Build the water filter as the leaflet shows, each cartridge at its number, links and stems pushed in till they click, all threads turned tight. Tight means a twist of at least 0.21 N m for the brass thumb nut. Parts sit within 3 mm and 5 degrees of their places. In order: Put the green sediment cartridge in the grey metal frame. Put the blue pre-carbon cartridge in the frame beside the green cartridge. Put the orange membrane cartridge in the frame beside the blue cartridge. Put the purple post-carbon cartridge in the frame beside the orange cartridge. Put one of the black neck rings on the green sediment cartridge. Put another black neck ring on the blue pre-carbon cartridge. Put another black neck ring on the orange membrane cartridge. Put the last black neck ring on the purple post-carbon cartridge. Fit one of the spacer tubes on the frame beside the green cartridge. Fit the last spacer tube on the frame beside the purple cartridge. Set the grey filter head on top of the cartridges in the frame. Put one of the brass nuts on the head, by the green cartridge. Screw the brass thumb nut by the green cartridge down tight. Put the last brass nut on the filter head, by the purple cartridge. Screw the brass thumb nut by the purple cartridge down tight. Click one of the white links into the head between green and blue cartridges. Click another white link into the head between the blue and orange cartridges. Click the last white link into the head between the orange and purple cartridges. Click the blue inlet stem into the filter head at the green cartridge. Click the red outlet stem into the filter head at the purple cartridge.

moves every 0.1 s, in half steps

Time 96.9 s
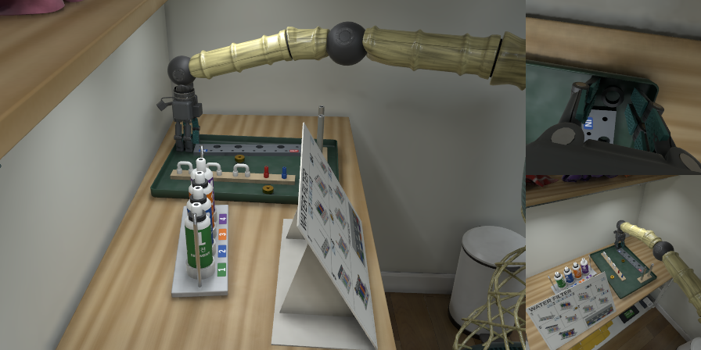C528 R444681638501600500523500597050e559597616

R502498498500500500460
R500500498502500500460
R500500500502500500490
R500500500500500500490
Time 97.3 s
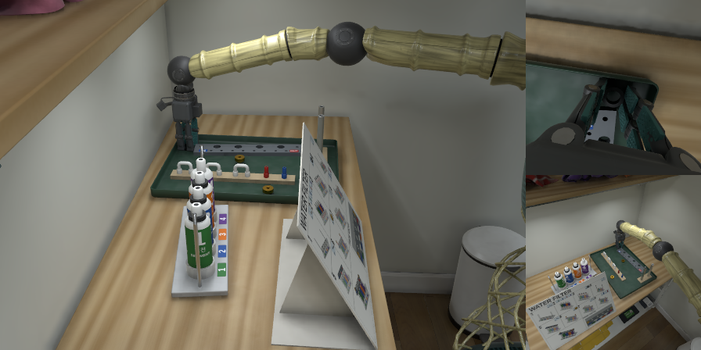C528 R444681638501600501523499597032e559597616

R502500500500500500490
hold
hold
hold
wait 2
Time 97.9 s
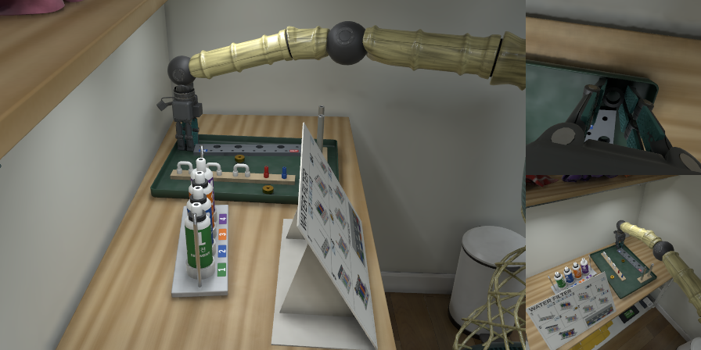C528 R444681638501600500523499597032e559597616

R500486498
R499468496
R502444491
R507426482
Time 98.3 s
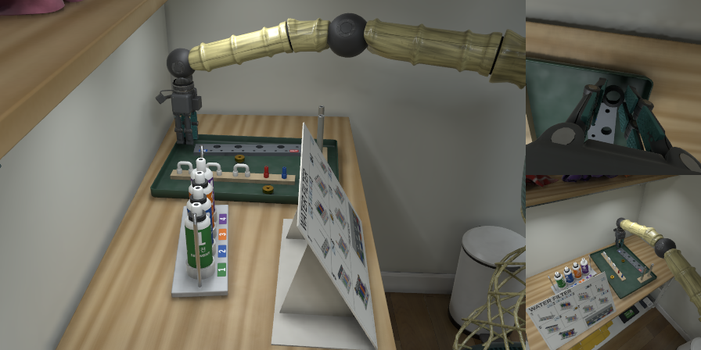C528 R444673637501600501523499597032e560592617

R509420465e518428519
R510422451500498500500e517426515
R513428434
R518434421
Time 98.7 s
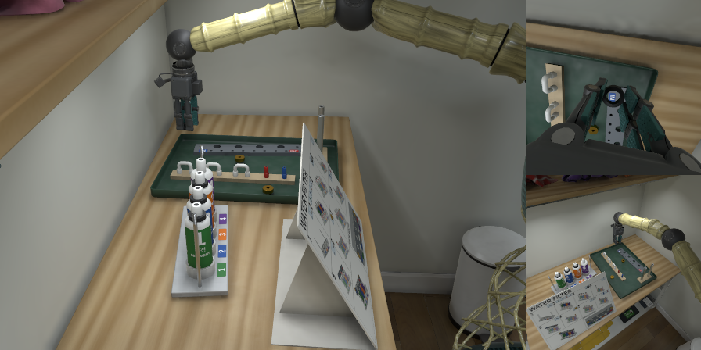C528 R446659628500600501523499597032e563575620

R522440408498498500500
R521446402498496500500
R522454397
R521460396500498498500e507452476
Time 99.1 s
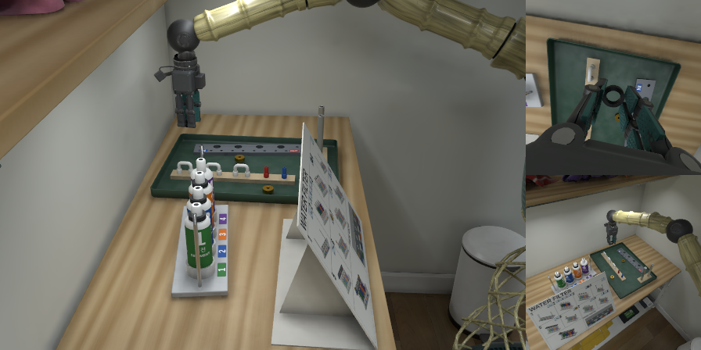C528 R451647604500600501521499598032e567559617

R523462395500496498500
R522460397
R521460396
R523460393498498498500e505464464
